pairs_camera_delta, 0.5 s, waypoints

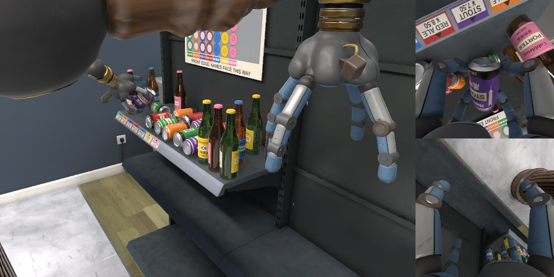R 187 10 511, -1 92 38, -57 -32 76, 195, tips 0 -110 179, 109 0 179, 0 109 179, -109 0 179. L -317 -191 1494, 54 35 77, -81 -2 58, 90, tips 0 55 179, 56 -2 179, 3 -55 178, -54 1 178. Base. Camera 502, 1 -92 -38

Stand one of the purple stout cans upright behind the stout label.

R: position x=+0 y=+0 z=+0 rotation rx=+0.0 ry=+0.0 rz=-0.1 | L: position x=-4 y=+10 z=+6 rotation rx=+0.7 ry=+1.4 rz=-33.2 grip=-15 thumb thumb_x=+0 thumb_y=-9 thumb_z=-2 index index_x=-14 index_y=+10 index_z=-4 middle middle_x=-9 middle_y=+13 middle_z=-3 ring ring_x=+11 ring_y=-9 ring_z=-3 | base forward=+0 left=+0 turn_left=+0.0
